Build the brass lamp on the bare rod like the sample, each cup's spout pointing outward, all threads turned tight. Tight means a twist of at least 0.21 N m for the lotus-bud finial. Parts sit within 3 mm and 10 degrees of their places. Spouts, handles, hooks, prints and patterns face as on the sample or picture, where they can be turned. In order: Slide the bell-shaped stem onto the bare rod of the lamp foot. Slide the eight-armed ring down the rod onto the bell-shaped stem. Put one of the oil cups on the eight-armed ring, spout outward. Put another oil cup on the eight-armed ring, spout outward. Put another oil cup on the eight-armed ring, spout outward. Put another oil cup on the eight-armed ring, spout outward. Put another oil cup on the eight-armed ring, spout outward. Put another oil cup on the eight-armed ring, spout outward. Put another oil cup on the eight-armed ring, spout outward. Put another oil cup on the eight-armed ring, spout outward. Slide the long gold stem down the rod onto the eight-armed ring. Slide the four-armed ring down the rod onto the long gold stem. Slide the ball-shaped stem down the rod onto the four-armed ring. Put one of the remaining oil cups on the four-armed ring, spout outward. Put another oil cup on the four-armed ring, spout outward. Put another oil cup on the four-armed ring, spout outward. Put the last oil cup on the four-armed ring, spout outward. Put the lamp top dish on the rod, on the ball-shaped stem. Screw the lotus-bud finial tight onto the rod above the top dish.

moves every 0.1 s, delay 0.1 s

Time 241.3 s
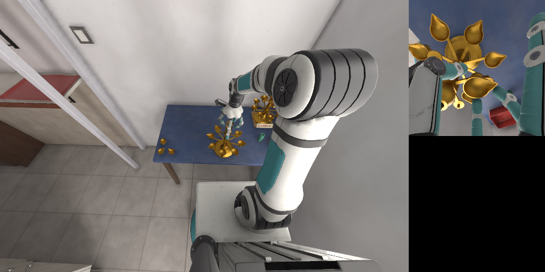C556 R538652377500600498600500506057t500463646i606465635m521530646r479530646l394466635e544529296

Rl494498494
Ri502499498l494498495
hold
Ri502499498
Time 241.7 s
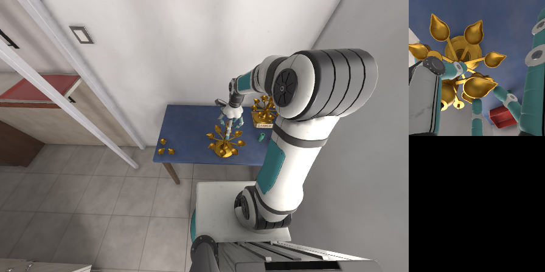C556 R538652377500600498600500506059t500462646i611464631m522530646r478530646l388464629e544529296

R501498499t500498500m502502500r498502500
R501492499t500494500m504505500r496505500
R500485499m504505500r496505500
R497479499500501500500t500496500
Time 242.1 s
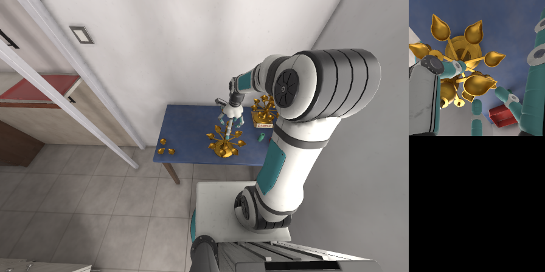C556 R538649377500600498600500506068t500458646i613463629m525534646r475534646l387463629e544528294

R491476499500502500500
R480478499500502500500
R469482499500503500500
R459490499500503500500
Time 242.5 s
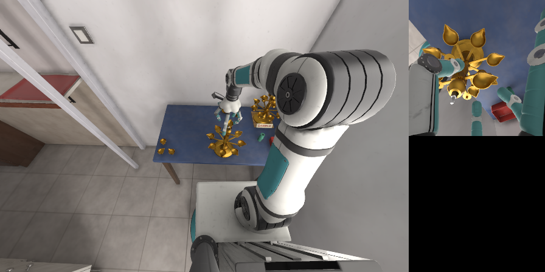C556 R529640377500600499600500503072t500456646i613463629m526535646r474535646l387463629e542527290

R453497498500503501500
R451504498500503501500
R451510497500504500500
R452514498501504500500
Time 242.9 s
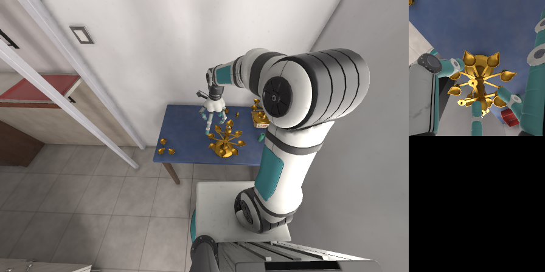C556 R507642376501600498600499497072t500456646i613463629m526535646r474535646l387463629e536529294

R453516498501503501500
R455518498500503501500
R455520498500503501500
R455521498501503501500
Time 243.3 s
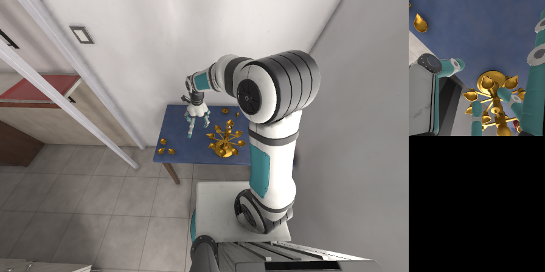C556 R486650376501600499600499492072t500456646i613463629m526535646r474535646l387463629e527533300

R456522497501504501500
R456522497501504501500
R456523498500503501500
R457523498500503501500
